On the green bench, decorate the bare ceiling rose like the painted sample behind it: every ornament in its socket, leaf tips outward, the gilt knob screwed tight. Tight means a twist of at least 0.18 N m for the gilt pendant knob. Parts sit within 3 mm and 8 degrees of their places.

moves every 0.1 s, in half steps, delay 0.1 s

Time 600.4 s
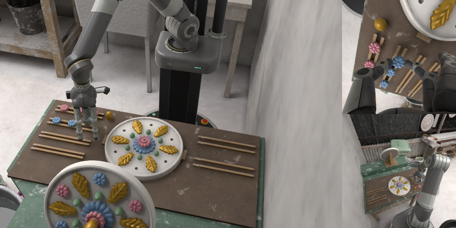C545 R426772519499600499518500402028t500472676i530604672m500524678r470605672e476635574

R608492480502494499500
R623498479500494500500
R628500481502494499500i500497501r500498501
R627500479501496497500
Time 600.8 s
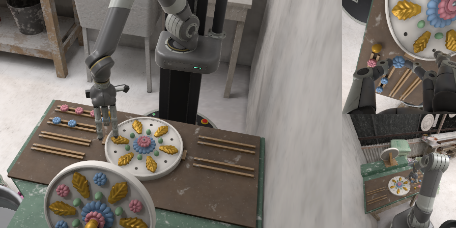C545 R451770514499600500522500402028t500472676i530597675m500524678r470599675e489630573

R629500478499496498500
R630498480499494498500
R630498480502494499500
R627500479502494499500e535494490
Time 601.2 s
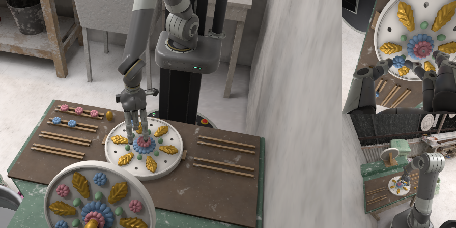C545 R484770509499600500526500404028t500472676i530595676m500524678r470598675e500627571

R625500478499494498500
R615502481499496498500
R590514485499496498500
R561528490
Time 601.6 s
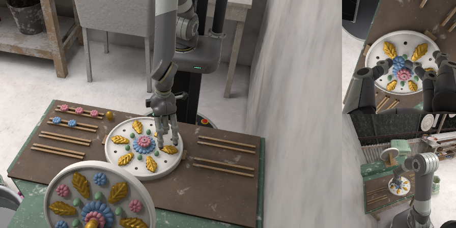C545 R509772504499600500530500405028t500472676i530595676m500524678r470598675e507627568

R529532495
R508526498
R500514500
hold
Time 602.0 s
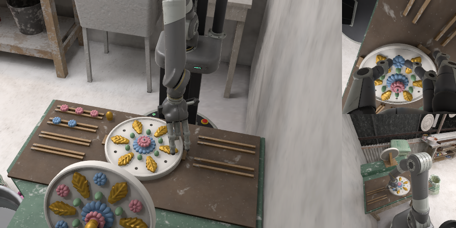C545 R513777504500600500530500405028t500472676i530595676m500524678r470598675e507629563

hold
hold
R500508500
R500516500
